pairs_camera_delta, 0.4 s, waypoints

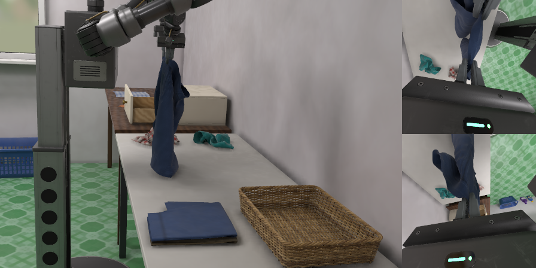R -134 -307 1934, -13 79 60, -98 -1 -19, 4. L -153 -350 2025, -5 98 17, -98 -1 -20, 10. Base. Camera 666, 6 -97 -24

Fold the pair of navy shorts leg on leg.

R: position x=-5 y=-4 z=+12 rotation rx=+0.1 ry=-2.2 rz=-0.5 grip=+1 | L: position x=-9 y=-4 z=+11 rotation rx=+0.5 ry=-2.1 rz=-0.6 grip=-3 | base forward=+0 left=+0 turn_left=-1.5
